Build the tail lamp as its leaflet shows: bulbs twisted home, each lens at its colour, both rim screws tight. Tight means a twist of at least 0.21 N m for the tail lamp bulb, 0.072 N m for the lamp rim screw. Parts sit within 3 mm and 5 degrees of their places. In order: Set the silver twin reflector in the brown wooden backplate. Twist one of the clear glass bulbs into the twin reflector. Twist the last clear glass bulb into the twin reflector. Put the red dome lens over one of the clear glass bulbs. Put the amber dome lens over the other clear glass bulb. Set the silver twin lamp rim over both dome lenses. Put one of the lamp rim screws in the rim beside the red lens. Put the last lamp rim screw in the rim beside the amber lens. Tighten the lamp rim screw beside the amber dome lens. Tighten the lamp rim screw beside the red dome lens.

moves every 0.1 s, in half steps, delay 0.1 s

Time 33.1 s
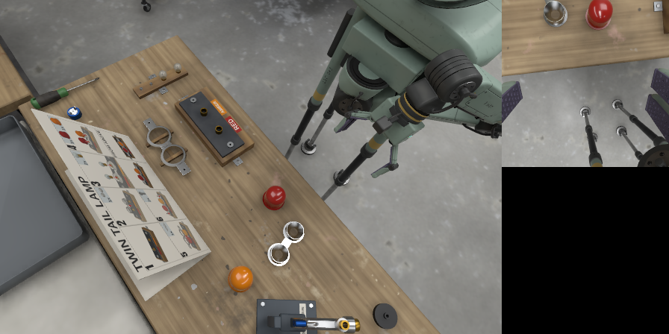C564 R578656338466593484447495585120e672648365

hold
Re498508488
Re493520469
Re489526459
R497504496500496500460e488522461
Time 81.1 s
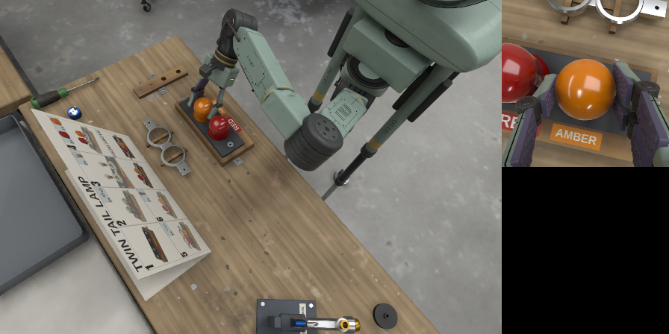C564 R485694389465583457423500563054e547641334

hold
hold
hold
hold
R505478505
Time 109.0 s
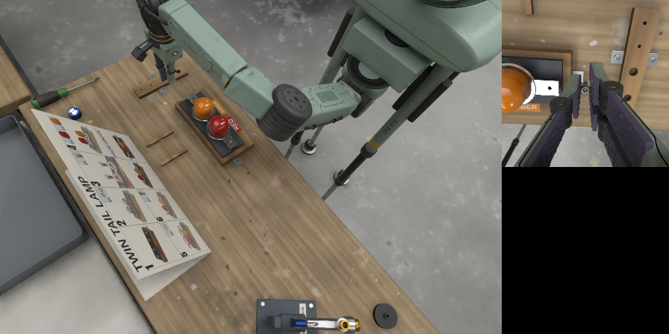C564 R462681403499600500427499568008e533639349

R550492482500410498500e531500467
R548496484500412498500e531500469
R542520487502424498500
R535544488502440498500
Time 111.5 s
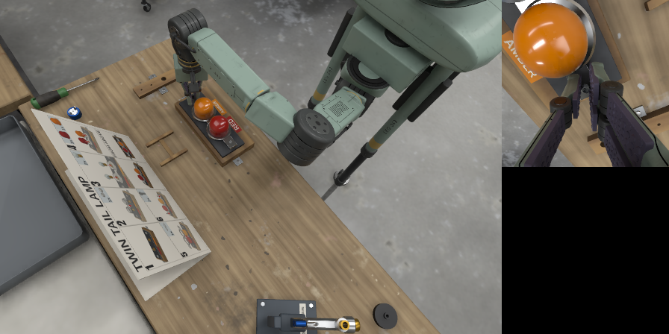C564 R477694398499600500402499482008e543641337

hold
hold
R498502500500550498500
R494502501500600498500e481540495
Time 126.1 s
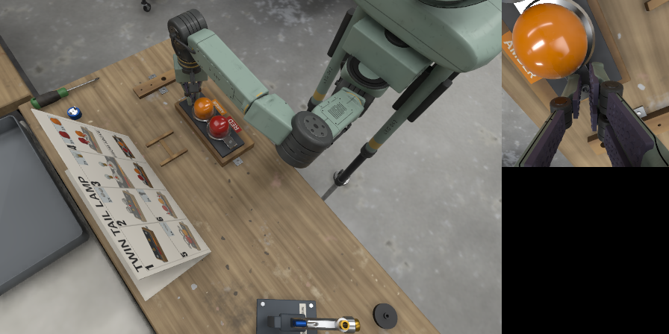C564 R477694398500600500402500482008e543643336

hold
R496500501500550500500
R494500501500600500500e481538495
R492500501500622500500
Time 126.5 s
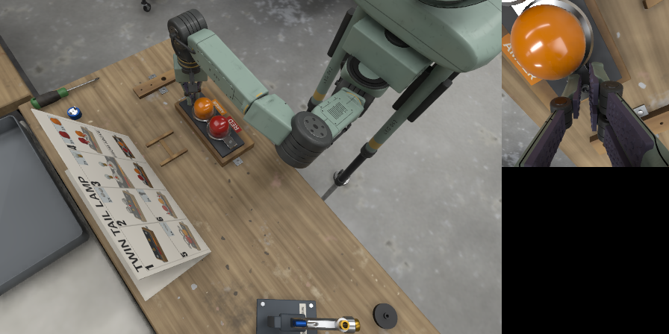C564 R477694398500600500400500494008e542644336

R494500503500620500500
R495500505500622500500
R497500507500624500500e490518502
R497500507502624500500e494506503
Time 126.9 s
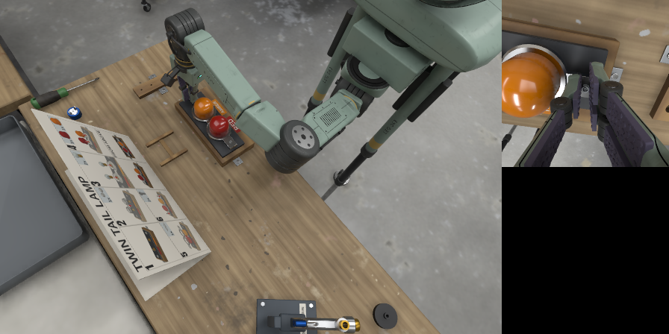C564 R475694399500600500433500574008e538652336

R499500506502624500500
R501500506500624500500e498498502
R503500506500622500500
R505500505500624500500e500500500
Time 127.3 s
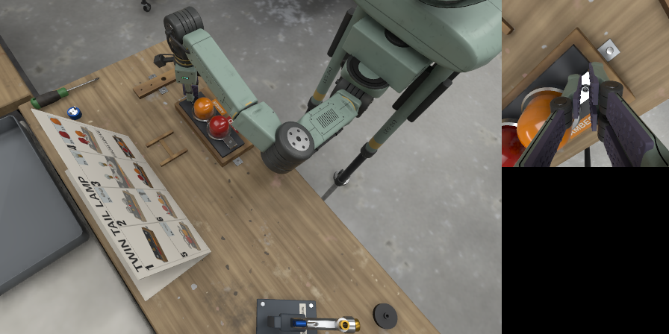C564 R475694400500600500516500599008e536653337

R505500505500624500500e502496500
R507500503500624500500
R506500501500624500500e502498500
R508500501500626498500e504498497
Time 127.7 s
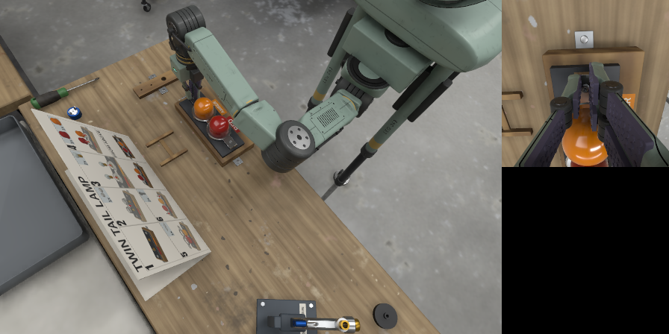C564 R476694401500600500592500540008e536653337

R508500499500626498500e504494499
R506500497500622498500e504498497
R505500495500622500500e505500495
R505500493500622500500e507496495
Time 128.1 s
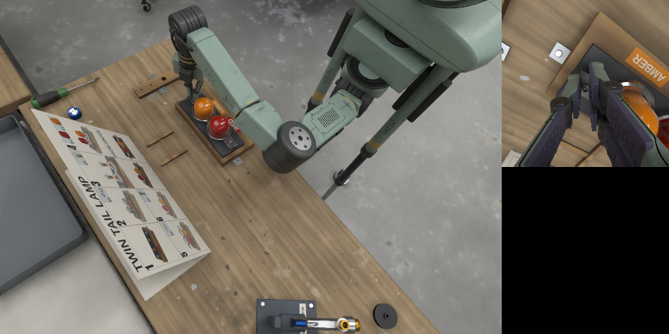C564 R477694401500600500592500462007e537653336

R503500493500616500510
R501500496498574500506
R500500498498528500500
hold
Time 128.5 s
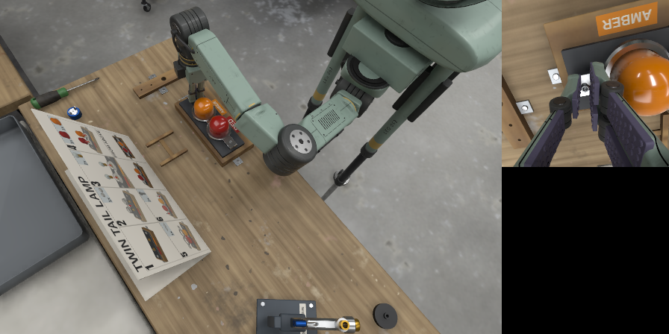C564 R478694400500600500540500408013e537654335

R500500500500492500500
R498500502500452500500
R497498505500406500500
R497498505500384500500
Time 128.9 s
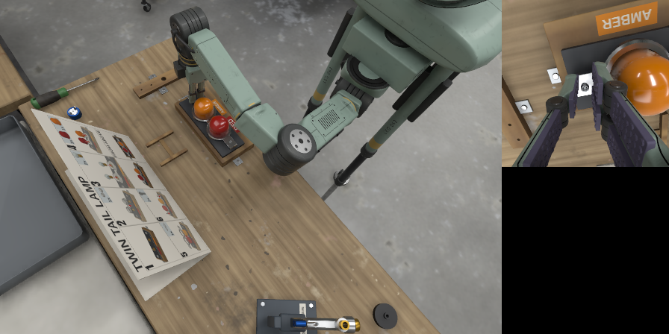C564 R478694401500600500559500419014e538651336

R494498503500380500500
R494500501500378500500
R492500501500380502500e507476507
R494500499500382502500e503490504
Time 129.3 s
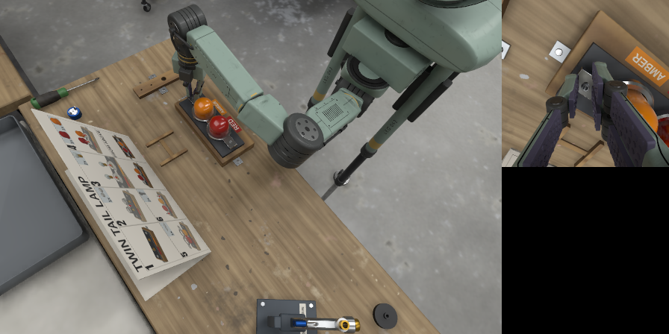C564 R477694401501600500599499484014e539645338

R493500497500380500500e498502500
R495500497500378500500e498502500
R495500497500378500500e502496500
R497500494500378500500e502500498
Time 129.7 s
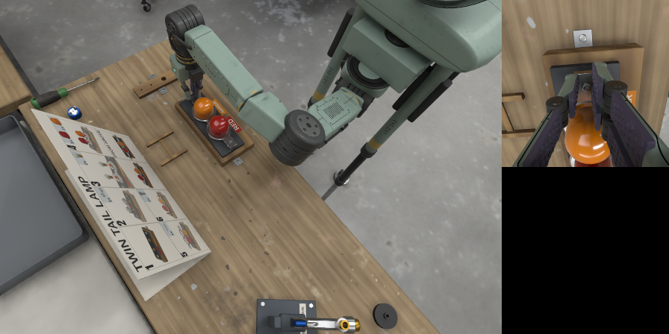C564 R476694401500600500576500565014e539645338

R497500494500380500500e504500497
R499500494500378500500e501506496
R501500494500380500500
R501500494500378500500e505500495
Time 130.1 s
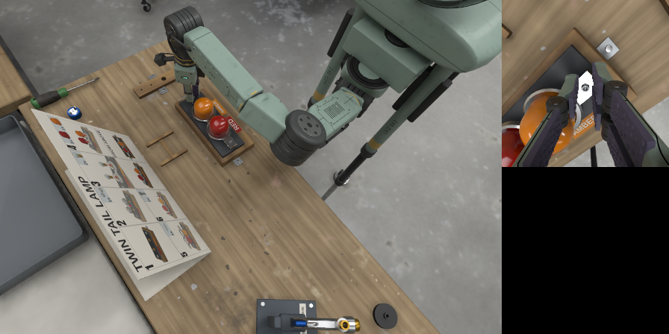C564 R475694400500600500487500599014e540644338

R503500493500382500500e505500495
R503500495500378500500e503508493
R505498495498380500500e506498497
R506500497500382500500e501506496
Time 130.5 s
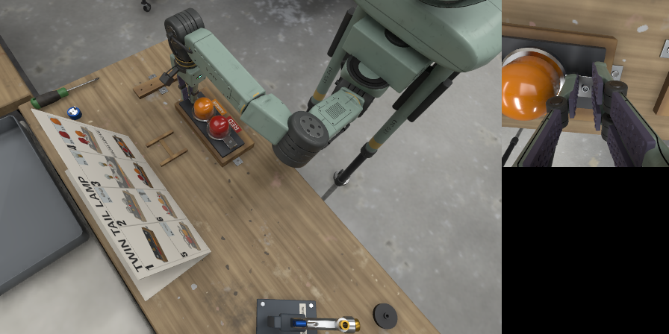C564 R476694398500600500422500562014e541644337

R506500499500384500500e506496497
R506502499500414500500
R504502499500450500486
R500500500500480500500
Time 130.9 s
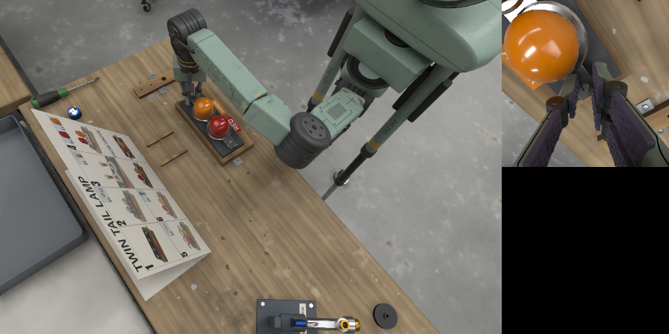C564 R477694398500600500400500490014e542643336

R500500500
hold
hold
hold
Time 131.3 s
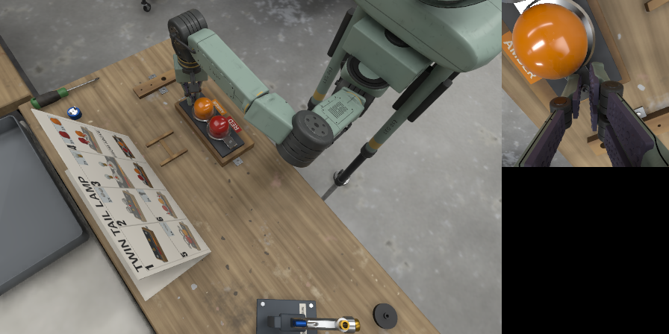C564 R477694398500600500402500482008e543642336

hold
hold
R496500501500550500500
R494500501500600500500
R494500503500618500500
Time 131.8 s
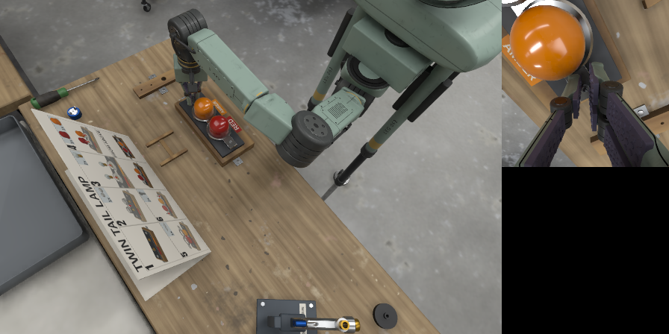C564 R477694398500600500400500495008e542643336

R494500503500622500500e479544497
R495500505500622500500
R497500507502624500500
R497500507500624500500e492506503
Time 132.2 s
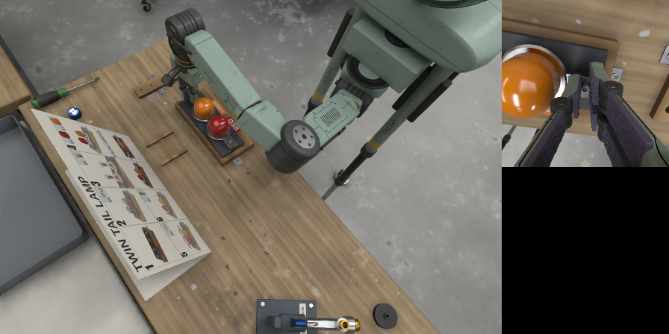C564 R475695398500600500432500574008e538652336

R499500506500624500500
R501500506500626500500e496500503
R503500506500624498500e497496505
R505500505500622498500
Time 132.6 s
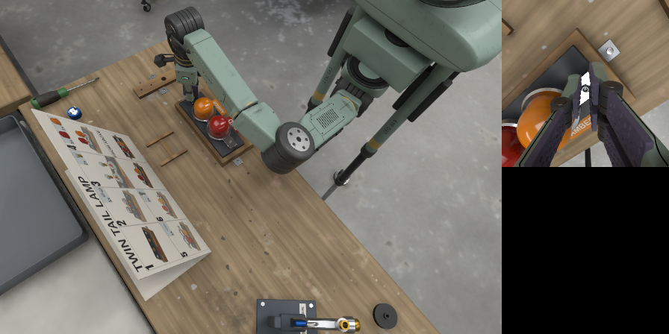C564 R475695400500600500528500596008e536653337

R505500505500622500500e500496502
R507500503500626500500
R506500501500624500500e504494499
R508500499500624498500e504492499
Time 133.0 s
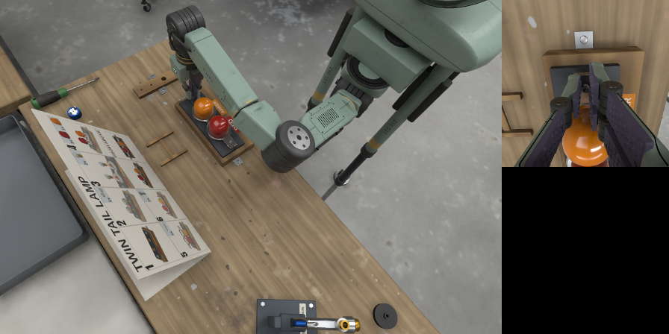C564 R476695401500600500587500549008e536654337

R508500499500622498500e500504498
R508500497500624500500e504498497
R505500495500624500500e503504495
R505500493500622500500e506494497
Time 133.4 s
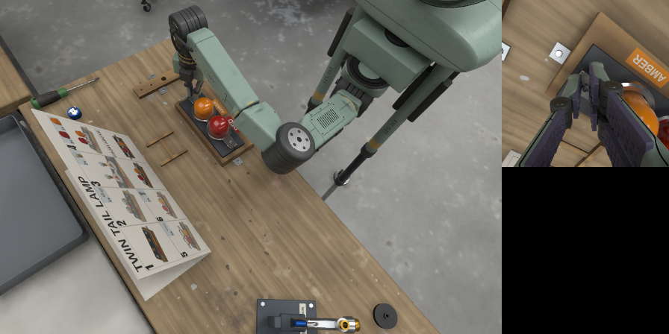C564 R477695401500600500592500462008e537653336

R503500493498614500510e506494497
R501500496498572500506
R500500498500528500500
R500500500
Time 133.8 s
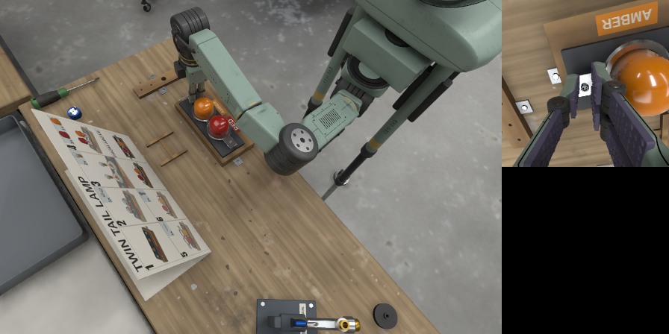C564 R478695400500600500540500408014e538653335

R500500500500492500500
R498498502500452500500
R497498505500408500500
R497498505500386500500
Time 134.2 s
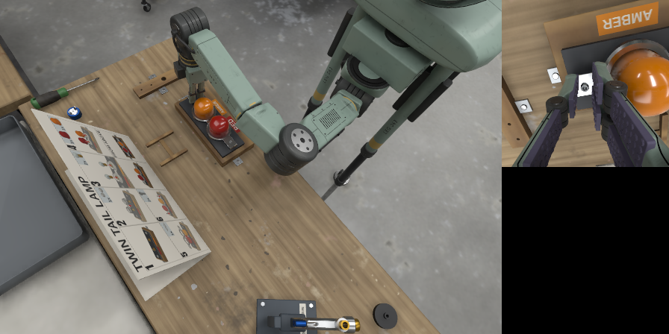C564 R478694400500600500552500415014e538652335

R495498505500378500500
R494500503500380500500
R494500501500380500500e501488506
R494500499500378500500e499496504
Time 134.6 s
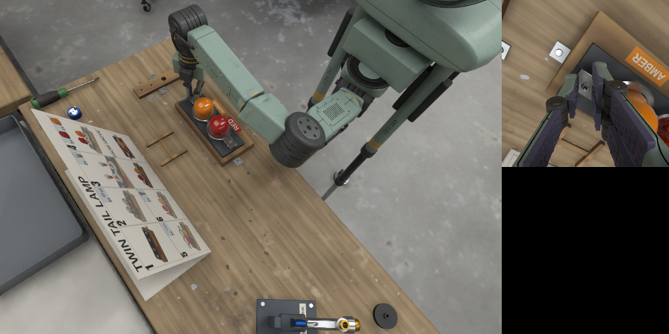C564 R477694401500600500600500494014e540644338

R493502497500380500500e496506501
R493500497500380500500
R495500495500378500500e500504498
R497500494500382500500e502502498
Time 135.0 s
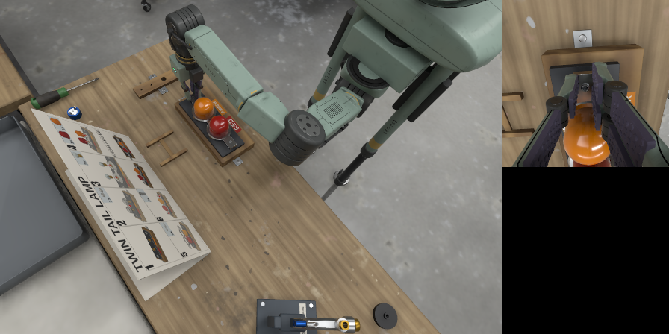C564 R476694401500600500576500566014e540644338

R497502494500378500500e499512494
R499500492500378500500e504500497
R501500494500382500500e505500495
R501500494500380500500e506496497
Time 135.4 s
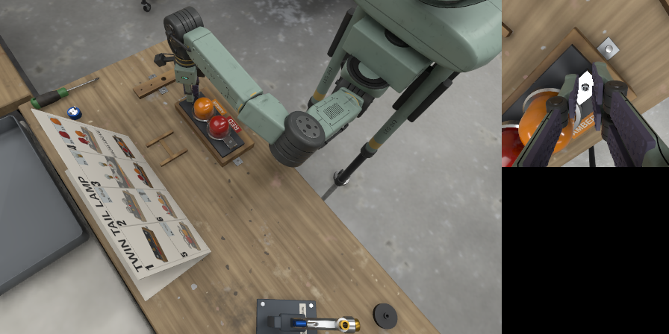C564 R475694400500600500498500600014e540645338

R503500493500382500500e503502495
R505500495498380500500e505500495
R506498497500378500500e508494497
R506498497500380500500e506498497
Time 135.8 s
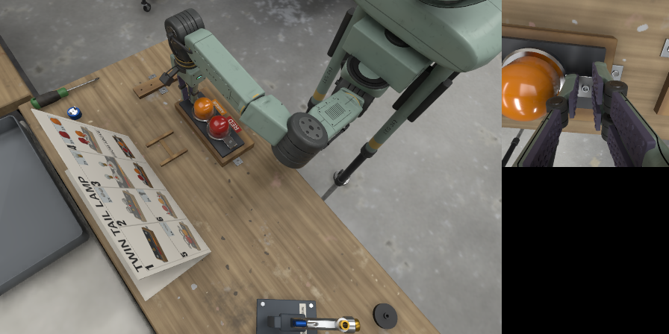C564 R476694398500600500422500563014e541645337

R506500497500388500500
R504502499500418500500
R502500502500450500486e505488503
R502500502500480500500
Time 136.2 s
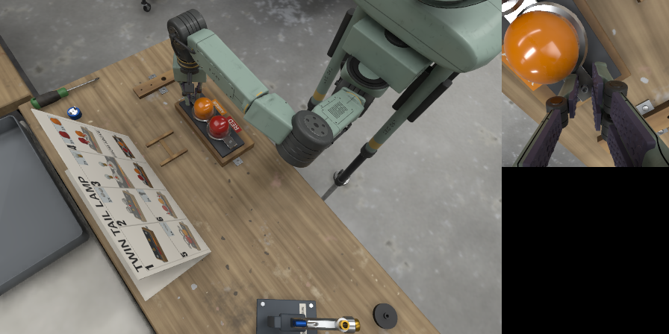C564 R477694398499600500400499490014e543642337

R500502500
hold
hold
hold
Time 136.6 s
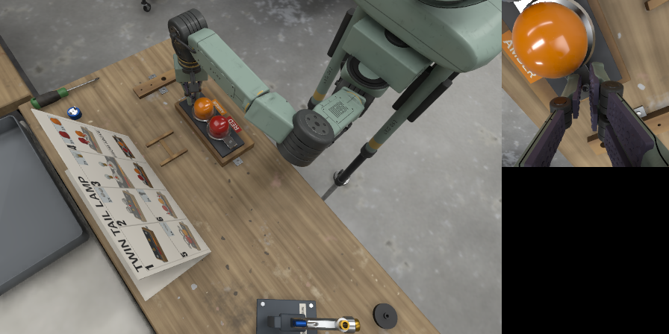C564 R477694398499600500402499482008e543642337

hold
hold
R498500498500550500500
R494500499500600500500
R494500501500620500500
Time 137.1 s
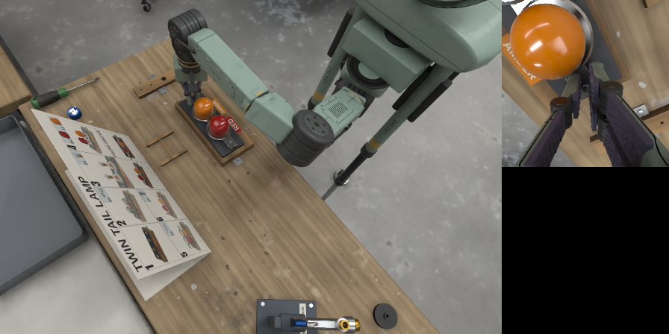C564 R477694398500600500400500505008e542645336

R494500503500622500500
R494500503500622500500
R495500505500622500500e478540502
R497500505500622500500e488518502
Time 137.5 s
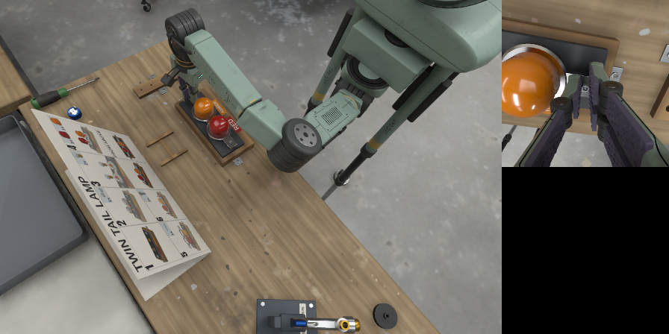C564 R475694399500600500433500574008e539650336

R499500506500622500500e496502503
R501500506500624500500
R501500506500624500500e498498502
R503500506502622500500
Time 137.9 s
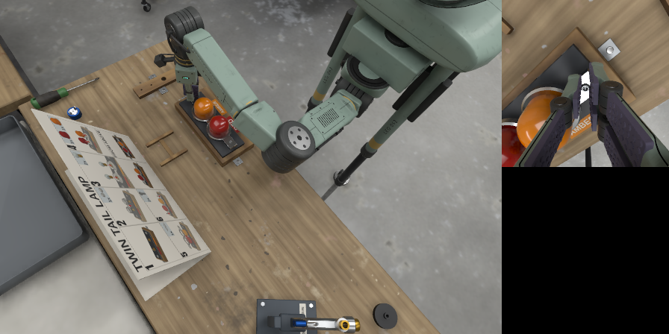C564 R475695400500600500517500599008e536654337

R505500505502624500500e502496500
R505500503500622500500e502496500
R507500503500624500500
R506500501500622500500e502496500
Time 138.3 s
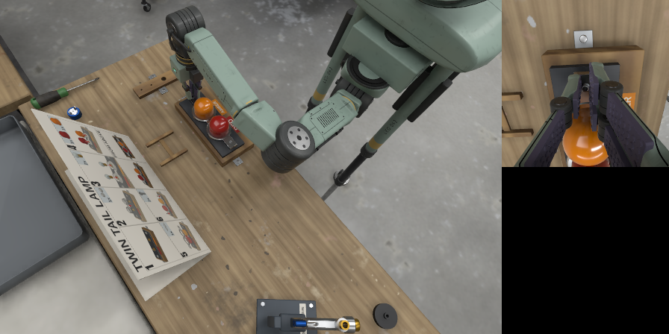C564 R476695401500600500588500548008e536653337

R506500499500622500500
R506500499500624500500e508492497
R506500497500624500500e506496497
R505500495500622500500e506496497
